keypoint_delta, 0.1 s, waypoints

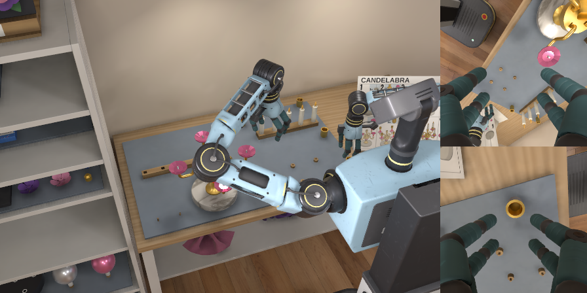R 455 1187 1254, 0 100 0, 5 0 -100, 40, tips 19 -28 131, 19 28 131, -19 28 131, -19 -28 131. L 131 925 1078, 7 99 8, -80 0 60, 65, tips 18 40 131, 19 -41 131, -19 -40 131, -19 40 131. Base. Camera 1285, -2 68 73, 100 3 0

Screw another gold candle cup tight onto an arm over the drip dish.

R500524500501499505501499496t500501500i500500500m500500500r500500500 L500500500496500503503500498t500500500i500499500m500500500r500500500 B500500500
